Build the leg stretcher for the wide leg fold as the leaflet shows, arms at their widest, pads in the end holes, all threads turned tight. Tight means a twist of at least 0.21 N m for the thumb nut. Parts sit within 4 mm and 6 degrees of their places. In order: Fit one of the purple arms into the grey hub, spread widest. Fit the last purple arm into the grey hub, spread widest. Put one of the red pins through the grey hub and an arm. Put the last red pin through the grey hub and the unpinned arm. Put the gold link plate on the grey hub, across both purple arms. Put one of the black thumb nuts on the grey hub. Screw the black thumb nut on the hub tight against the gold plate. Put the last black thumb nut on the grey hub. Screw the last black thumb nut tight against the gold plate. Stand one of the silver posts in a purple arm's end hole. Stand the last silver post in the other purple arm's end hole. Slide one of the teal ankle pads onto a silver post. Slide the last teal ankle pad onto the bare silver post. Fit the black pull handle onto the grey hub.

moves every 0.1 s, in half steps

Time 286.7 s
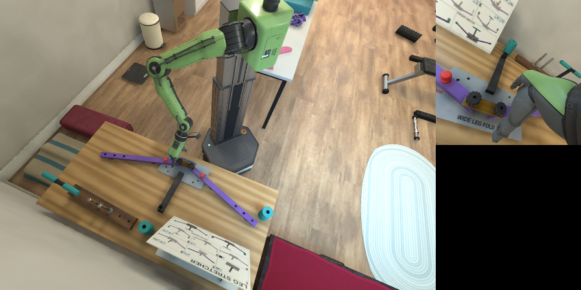C561 R455763369500600501446501416072t516488623i515606624m507544574r490540566e437664434

R542484467497484505500t500517502i500483502
R567474448496474508500i500484501
R584466436495470510500t500511500i500489500
R596460427493468511500t500508499i500490499
R598460427491468510500t499510499i499488500
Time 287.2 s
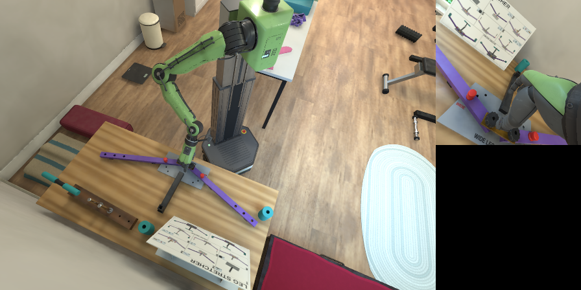C561 R469757357494600497463495407045t516506625i515587626m507544574r490540566e443675433

R597458425490468508500t499511500i499488500
R597458425490470508500t500511500i500495500
R598456427491470510500t500509500i500495500
R598456427493470511500t500501499i501494499
R598456429493470511500t501511498i502482497m500500497r500500498
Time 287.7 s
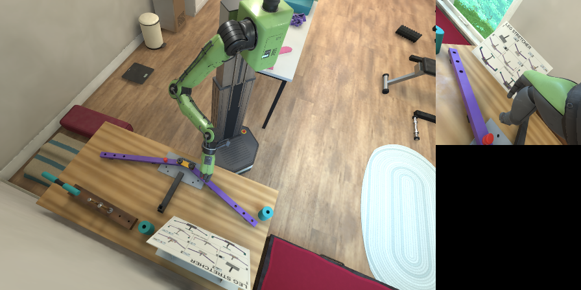C561 R497745336488598486493485401023t515521624i515573625m507543574r490540566e461694427

R598458429493470511500t500501500i500498500m499500500r500500501
R596456429494468513500t501512498i501491498m500500499r500500499
R596456429494466515500t500497501i499508502m500500502r500500501
R597456431494466515500i499506501m500500501
R596458434495466516500t499494501r500500501
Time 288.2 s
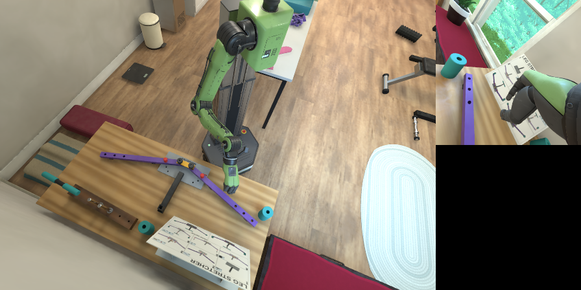C561 R523734317482595476523480405016t516525624i515569625m506543574r490540565e487706414

R586462443495466516500
R574466452495470516500
R555474464496478512500
R540482474496484508500
R521492487
